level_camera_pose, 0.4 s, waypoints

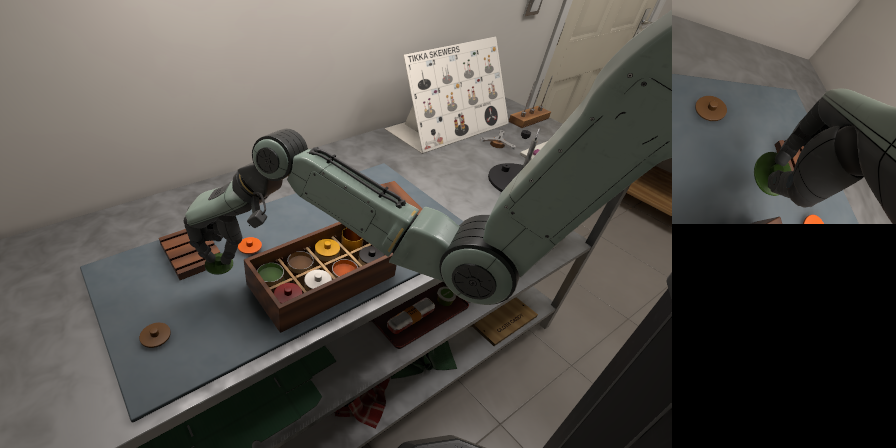R -196 589 605, -1 100 1, -99 -1 16, 1, tips 19 41 148, 21 70 150, 8 53 78, -14 50 70. Base. Camera 704, 3 64 77, 100 -5 0
R451647401499600501401499516001t500500500i500500500m500500500r500500500 B500500500

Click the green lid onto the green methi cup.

R472645405500600500402500518000t501507498i500494498m500501497r500501498
